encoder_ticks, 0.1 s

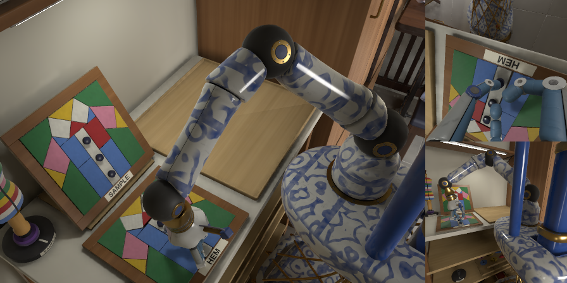R joints -35 48 44 95 -37 71 8, 257 380 41, -2 -29 -96, 9 95 -29, 11, tips 0 1 144, 17 9 108, -17 9 109. Torso joints 528. Base. Camera -59 680 845, 46 -51 -73, -75 -66 -1
1645,2590,2552,3127,1631,2860,2142,11,0,1,144,17,9,108,-17,9,109,528,0,0,2048

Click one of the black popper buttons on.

1644,2593,2551,3126,1631,2856,2141,10,0,0,147,17,10,109,-17,9,109,526,0,0,2048
